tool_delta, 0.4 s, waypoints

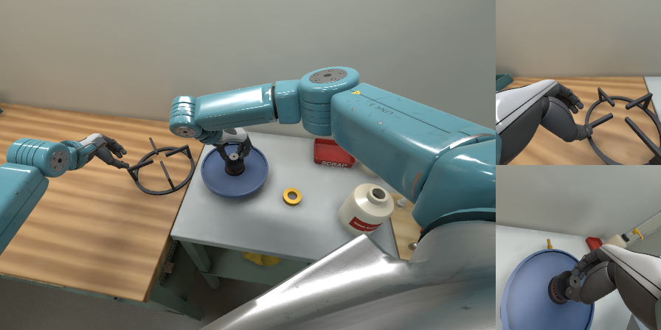R -41 508 430, 0 100 -1, 90 0 44, 24, tips 15 27 124, 24 65 125, 7 67 125. L -355 494 409, 36 91 22, 51 0 -86, 37, tips 15 -21 124, 21 -72 125, 4 -73 125. Base. Head -28 52. Camera 607, 0 79 62, 100 0 0

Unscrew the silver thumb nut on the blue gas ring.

R500500501499500463481t501513497i499494498m499495498 L500500500500500500499t500501500i500500500m500500500 B500500500
